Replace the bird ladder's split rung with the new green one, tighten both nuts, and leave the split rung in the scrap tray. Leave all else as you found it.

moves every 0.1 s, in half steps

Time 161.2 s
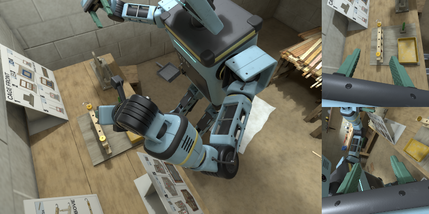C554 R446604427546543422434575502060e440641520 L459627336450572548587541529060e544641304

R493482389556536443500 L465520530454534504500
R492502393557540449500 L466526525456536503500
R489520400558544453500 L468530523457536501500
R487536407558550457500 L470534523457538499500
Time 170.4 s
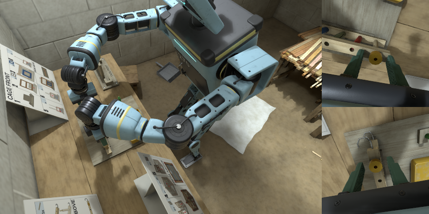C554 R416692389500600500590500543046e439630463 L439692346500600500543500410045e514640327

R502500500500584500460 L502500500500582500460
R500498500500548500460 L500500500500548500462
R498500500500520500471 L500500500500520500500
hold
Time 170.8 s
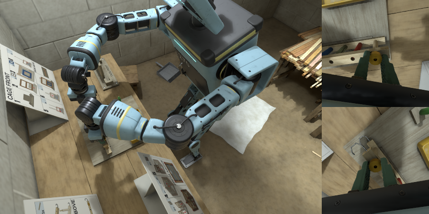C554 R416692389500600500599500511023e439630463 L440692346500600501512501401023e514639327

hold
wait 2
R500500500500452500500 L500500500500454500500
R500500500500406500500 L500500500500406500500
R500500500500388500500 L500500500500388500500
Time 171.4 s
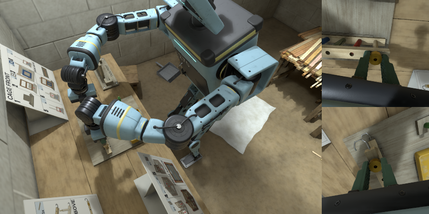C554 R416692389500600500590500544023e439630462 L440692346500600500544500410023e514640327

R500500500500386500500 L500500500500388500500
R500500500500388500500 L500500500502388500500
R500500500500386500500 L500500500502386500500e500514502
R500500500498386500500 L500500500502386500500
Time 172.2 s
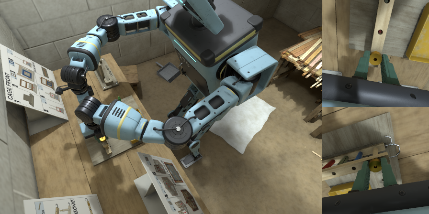C554 R416692389500600500446500584023e439632462 L440692346500600499584500554023e514643328

R500500500500386500500e500496500 L498500500502386502500
R500500500500388500500 L498500498502386502500
R500500500500386500500 L500500500502386502500
R500500500498386500500 L500500500502386502500
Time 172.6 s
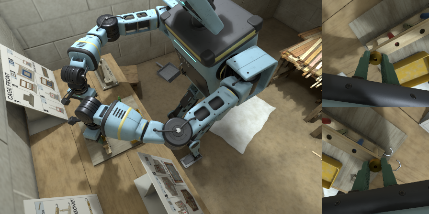C554 R416692389500600500401500515023e439631462 L439692346500600500514500599023e514645329

R500500500498388500500 L500500498502388500500
R500500500500386500500 L500500498502388500500
R500500500500386500500 L500500498502386502500
R500500502500388500500 L500500500502386502500
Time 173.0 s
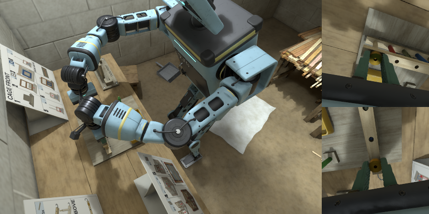C554 R416692389500600500423500436023e439632462 L439692346500600499436501577023e514646329

R500500502500388500500 L500500500502386502500
R500500502500388500500 L500498500502388502500e501518506
R498500502500386500500 L500498498502386502500
R498500500500388500500 L500498498502388502500
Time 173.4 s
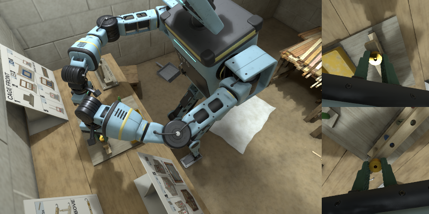C554 R417692389500600500497500400023e439632463 L440692346500600499400500503023e513649331

R498500500500386500500 L500498498502388502500
R498500500500386500500 L500498500502386502500
R498500502500394500500 L500498500502394502500
R498500500500434500500 L500500498502434502500
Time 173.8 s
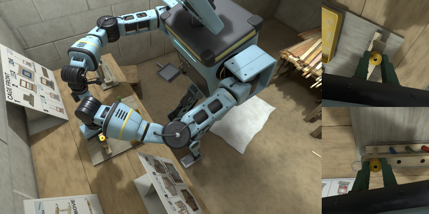C554 R416691389500600500572500430023e439633463 L440692346500600500430500428023e513652332

L500500500500476502500
R500500500
R500500502498500500500
hold
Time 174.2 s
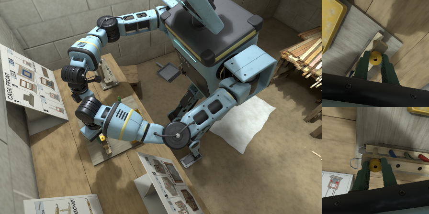C554 R416692389500600500578500438023e439633463 L440692346500600500438500421023e513653332

hold
R498502500500506500523 L500500498500506500523
R498502500500518500500 L500500498500518500500
R500502500500554500500e500494500 L500500500500554500500
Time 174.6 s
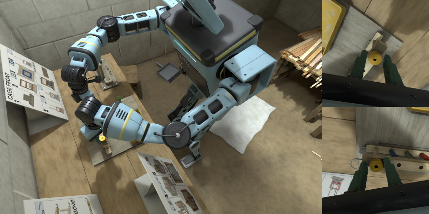C554 R416692389500600500575500434040e439633463 L439692346500600500434500425040e513652332

R502500498500592500500 L500502502500592500500
R500498498500610500500 L500500500498610500500
R500500500500612498500 L500500500498614500500
R500500500500614500500 L500500500500614500500
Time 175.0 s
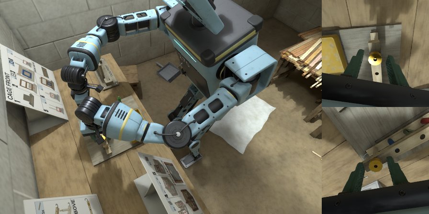C554 R416692389500600500509500400046e439632463 L440692346500600500400500491046e514649330

R500500500500614500500 L500500502500612500500
R500500498500614500500 L500498500498614500500
R500500498500614500500 L500500500498614500500
R500500500500614500500 L500502500500614500500
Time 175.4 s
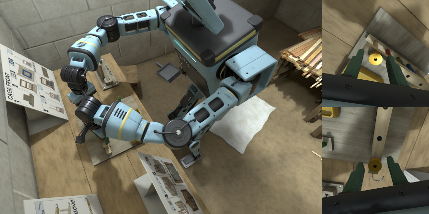C554 R416692389500600500431500428046e439632462 L440692346500600500428500569046e514647329

R502500500500612500500 L500500500500614500500
R500500500500614500500e500492500 L500500500498614500500
R500500500500614500500 L500500500498612500500
R500498500500612500500 L500500500500612500500
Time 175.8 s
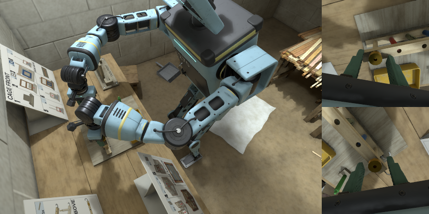C554 R416692389500600500400500504046e439631462 L440692346500600500504500600046e514644329

R500500500500614500500 L500500500500614500500
R500500500500614500500 L500500500498614500500
R500500500500614500500 L500500500498616500500
R500500500500614500500 L500500500500614500500
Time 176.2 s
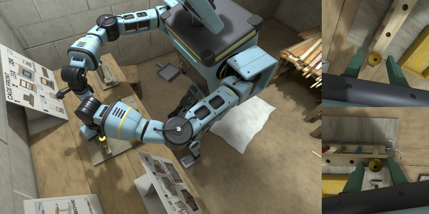C554 R416692389500600500437500578046e439631463 L440692346500600500578500562046e514643328

R500500500502614500500 L500498500500612500500
R500500500502614500500 L500500500498612500500
R500500500500614500500 L500500500498614500500
R500500500500612500500 L500500500500614500500
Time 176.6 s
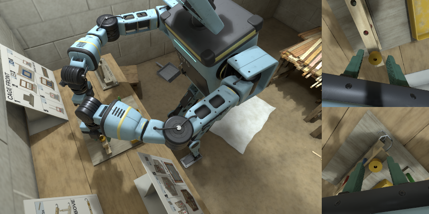C554 R416692389500600500518500598046e439631462 L439692346500600500598500483046e514641328

R500500500500612500500 L500500500500614500500
R500500500500614500500e500490500 L500500500498612500500
R500500500500616500500 L500500500498614500500
R500500500500612498460 L500500500498612500460
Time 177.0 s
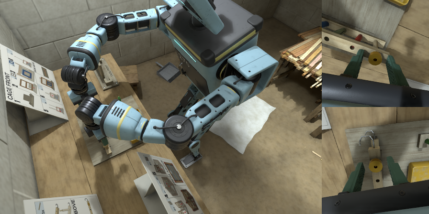C554 R416692389500600500586500551046e439630462 L439692346500600500552500414046e514640327

R500500500500582498460 L500500500500584500460
R500500500500546500460 L500500500500548500464
R500500500500520500469 L500500500500520500500
hold
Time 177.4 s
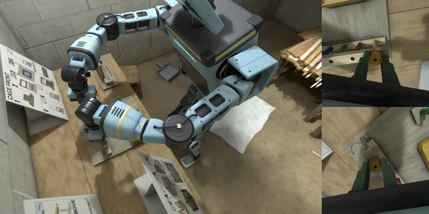C554 R416692389500600500599500512023e439630463 L439692346499600500512500401024e514639327

hold
hold
hold
R500498500500454500500 L500500500500452498500
R500498500500406500500 L500500500500406498500
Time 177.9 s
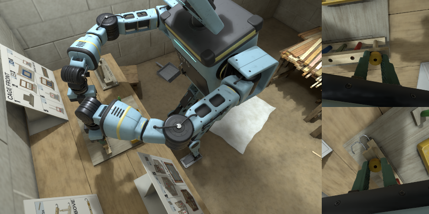C554 R416692389500600500597500525023e439630462 L439692346500600500525500403024e514639327

R500498500500388500500 L500500500500390500500
R500498500500388502500 L500500500500388500500e500512502
R500498500500386502500 L500500500502386500500
R500500500498386500500 L500500500502386500500
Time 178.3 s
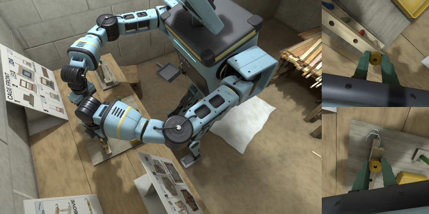C554 R416692389500600500546500589023e439631462 L439692346500600500589500454024e514641328

R498500500498386500500 L498500500500386500500
R498500500498388500500 L498500500500388500500
R500498500498388500500 L498498500502388502500
R500498498498386500500 L500500498502386502500
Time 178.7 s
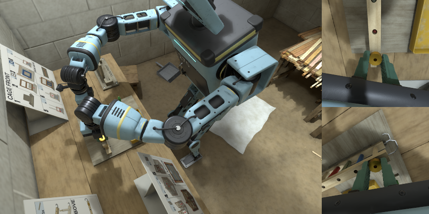C554 R416692389501600500464500593023e439631462 L439692346500600500593500536024e514642328

R500498498498388500500 L500500498500386500500
R500498500498386500500 L500500498500386500500
R500498500498386500500 L500498500500386500500
R500500500498386500500e498494502 L500500500502386500500
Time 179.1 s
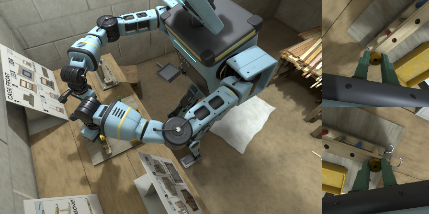C554 R416692389500600501406500535023e439632462 L439692346500600500535500594023e514644329

R500500500498386500500 L500500498502388500500
R500498500498388500500 L500498498502388500500
R500498500498386500500 L500498498502386502500
R498500500498386500500 L500498500502386502500
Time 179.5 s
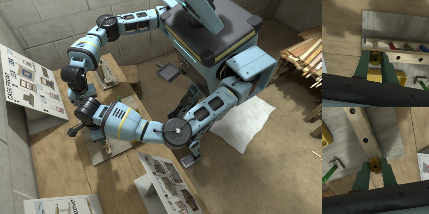C554 R416691389500600500411500454023e439631462 L439692346500600500454500589023e514645329

R498500500498386500500 L500498500502386502500e501516504
R500500500500388500500 L500498498502386500500
R500500500500388500500 L500500498502388502500
R500500500498386500500 L500500500500386502500
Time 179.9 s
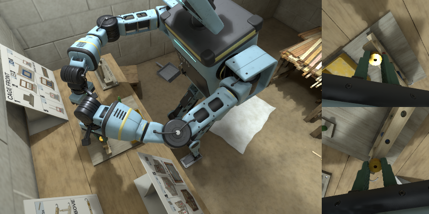C554 R416691389500600500476500403023e439632462 L439692346500600500403500524023e514648330

R500500500498386500500 L500500500500386502500
R498500500500388500500 L500498500502388502500
R498498500500388500500 L500498498502388502500
R500498500498394500500 L500498500502394500500
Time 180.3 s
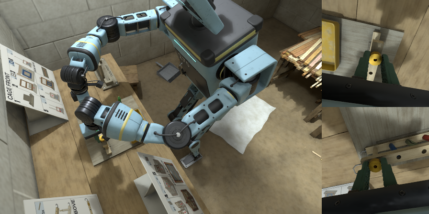C554 R416692389500600500556500417023e439632462 L439692346500600500418500443023e514651331

R500500500498432500500 L500500500500432500500
L500500500
hold
R500498500500500500500
hold
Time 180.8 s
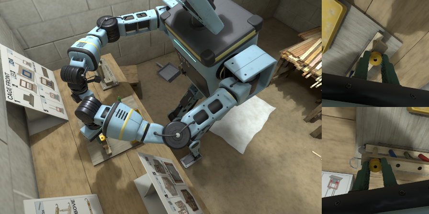C554 R416692389500600500578500438023e439633462 L440692346500600500438500422023e513652332

R500498500500500500523 L500500498500500500523
R500498500500504500500 L500500500500504500500
R500498500500516500500 L500500502500516500500
R500500500500554500500 L500500500500554500500
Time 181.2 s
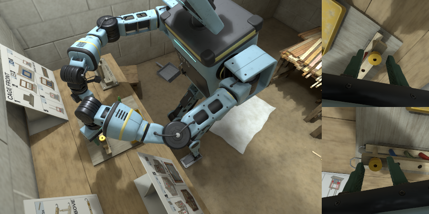C554 R416691389500600500575500434046e439632462 L440692346500600500434500425046e513651332

R500500500500592500500 L500500500500592500500
R500500500500610500500 L500500500498610500500
R500500500500614500500e500492500 L500500500498616500500
R500500500500616500500 L500500502500616500500
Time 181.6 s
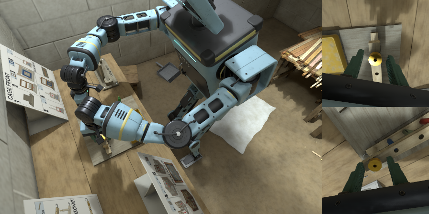C554 R416691389500600500509500400046e439632462 L440692346500600500400500491046e514649330

R500500500500614500500 L498500500500614500500
R502502500500614500500 L500500500498614500500
R500500500500612500500 L500500500498612500500
R500498500500614500500 L500500500498614500500
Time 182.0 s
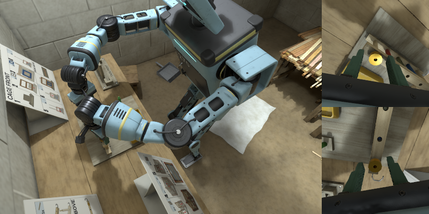C554 R416691389500600500431500428046e439632462 L439692346500600500428500569046e514646329

R500498500500614500500 L500500500500614500500
R500500500500614500500 L500500500500614500500
R500500500500614500500 L500500500500614500500
R500500500500614500500 L500498500498614500500
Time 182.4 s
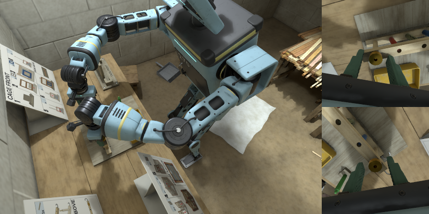C554 R416691389500600500400500504046e439632463 L439692346500600500504500600046e514644329

R500500500500614500500 L500500500498614500500
R500500500500616500500e500492498 L500500500500614500500
R500500500500614500500 L500500500500612500500
R500500500500614500500 L500500500500614500500
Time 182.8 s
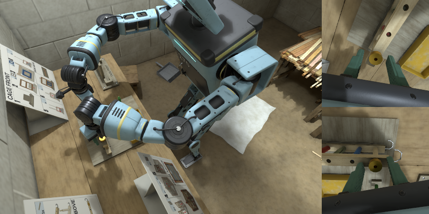C554 R416691389500600500437500578046e439631463 L439692346500600500578500563046e514642328

R500500500500614498500 L500500500498616500500
R500500500500614498500 L500500500498614500500
R500500500502614500500 L500500500500614500500
R500500500502614500500 L500500500500614500500
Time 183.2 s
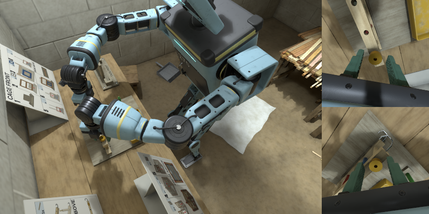C554 R416691389500600500517500599046e439631462 L439692346500600500599500483046e514641328

R500500500500614500500 L500500500498614500500
R500500500500614500500 L500500500498614500500
R500500500500614500500 L500500500500614500500
R500500500500612500460 L500500500500612500460
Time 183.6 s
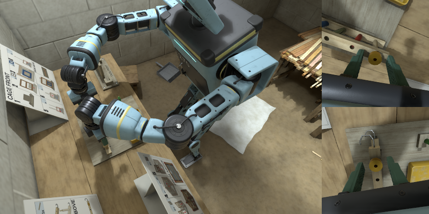C554 R416691389500600500586500552046e439630462 L439692346500600500552500414046e514639327

R500500500500584500460 L500500500498584500460
R500500500500546500464 L500500500498546500460
R500500500500520500500 L500500500500520500472
hold
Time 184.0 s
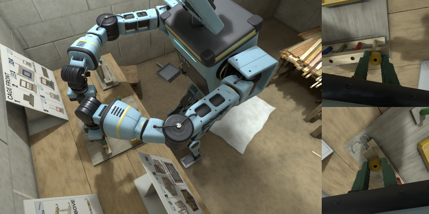C554 R416691389500600500599500512024e439630463 L439692346500600500512500401023e514639327

hold
R500500500500454500500 L500500500500452500500
R500500500500406500500e500496498 L500500500502406500500
R500500500500388500500 L500500500502388500500
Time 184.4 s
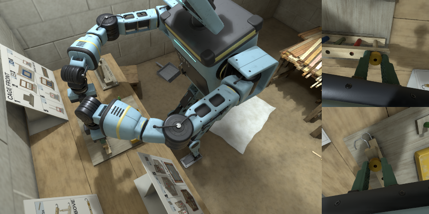C554 R416691389500600500590500544024e439630462 L439692346500600500545500410023e514639327

R500500500500388500500 L500500500502388500500
R500500500500386500500 L500500500502386502500e500514502
R500500500500386500500 L500500500502386502500
R500500500500386502500 L498500500502388502500
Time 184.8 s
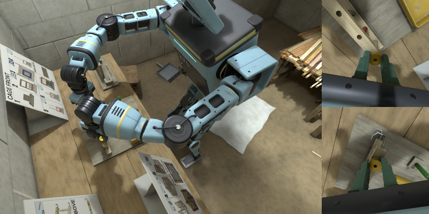C554 R416691389500600500526500596024e439630462 L439692346500600499597499474023e514641328

R500502500500388502500 L498500500502388502500
R500502500500386500500 L498498500502386502500
R500500500500386500500 L498498500502386502500
R500500500500388500500 L498498500502388502500
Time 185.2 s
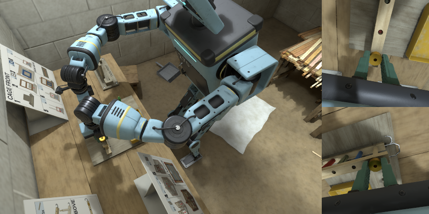C554 R416691389500600500446500584023e439631462 L439692346501600500584499555023e513642329

R500500500500388500500 L498498500503388504500
R500500500500388500500 L498498498500388502500
R500500500498388500500 L498498498500388502500
R500500500498386500500 L498498498500386502500
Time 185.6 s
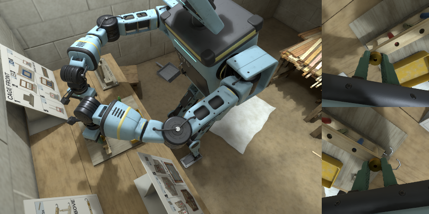C554 R416691389501600500401501516023e439632462 L439692346501600500515500599023e513644329

R498500500498386502500 L500498498502386502500
R498500500500386502500 L500498498502386502500
R498500500500386502500 L500498498502386502500
R500500500500386500500 L500498498502386502500
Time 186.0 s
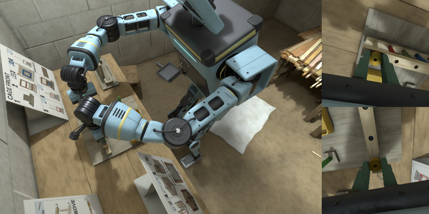C554 R416691389500600500423500436023e439632462 L439692346501600500436500577023e514646330

R500502500500386500500e500494500 L500498500502386502500
R498502500498388500500 L500498500502388502500
R500500500500388500500 L500498498502386502500
R500500500500386500500 L500498498502386502500e499518506
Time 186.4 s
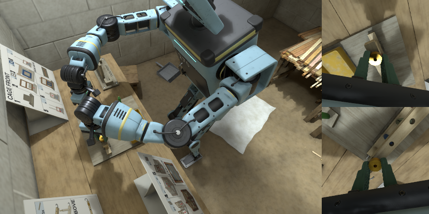C554 R416691389500600500496500400023e439631462 L439692346500600500400500503023e514648330

R500500500500386500500 L500498500500386502500
R500500500500388500500 L500498500500388502500
R500500500500394500500 L500498498502396502500
R500500500500432500500 L500498498502432502500
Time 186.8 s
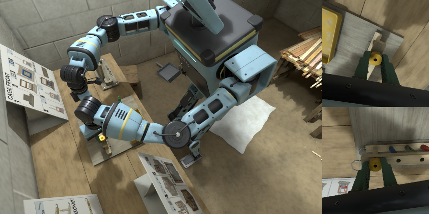C554 R416691389501600500571500430023e439632462 L439691346500600500430500429023e513651332

hold
hold
R500500500500500502500
hold
R500500500500500502523 L500498498500502500523
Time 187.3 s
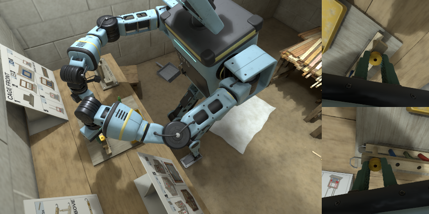C554 R416691389500600500578500438023e439632462 L439691346500600500438500421023e513652332

R498502500500504500500 L500498500500506500500
R500502500500516500500 L500500500500516500500
R500502500500554500500 L500502500498554500500
R500502500500592500500 L500502500498592500500
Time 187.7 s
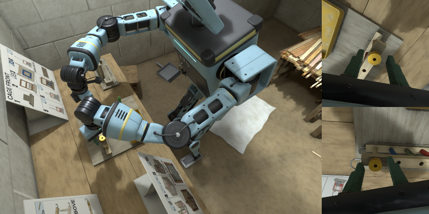C554 R416691389500600500566500425046e439632462 L439691346500600500425500434046e513651332

R500500500500612500500 L500500502500612500500
R500500500500614500500 L500500502500614500500
R500500500500612500500 L500500500498612500500
R500500500500612500500 L498500500498612500500
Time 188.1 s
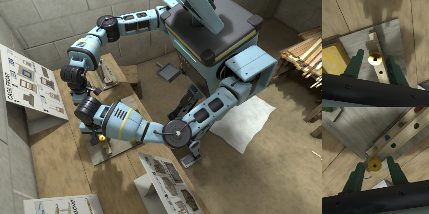C554 R416691389500600500488500401046e439632462 L439691346500600500401500512046e514648330

R500500500500614500500 L498500500500614500500
R500500500500614500500e500492500 L500500500500614500500
R500500500500614500500 L500500500498614500500
R500498500500614500500 L500500500498614500500
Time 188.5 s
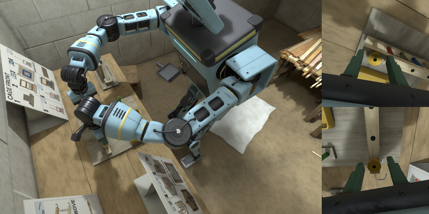C554 R416691389500600500417500444046e439631463 L439691346500600500444500583046e514645329

R500500502502614500500 L500500500500614500500
R500500500500614500500 L500500500500614500500
R500500500500614500500 L500500500498614500500
R500500500500614500500 L500500500498614500500
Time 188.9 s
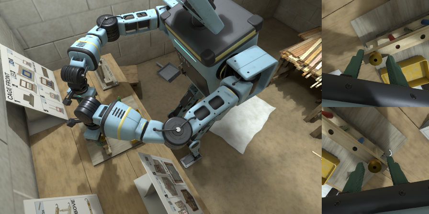C554 R416691389500600500403500525046e439631462 L439691346500600500525500597046e514643329

R500500500500614500500 L500498500500614500500
R500500500500616500500 L500500500500616500500
R500500500500614500500 L500500500500614500500
R500500500500614500500 L500500500498612500500
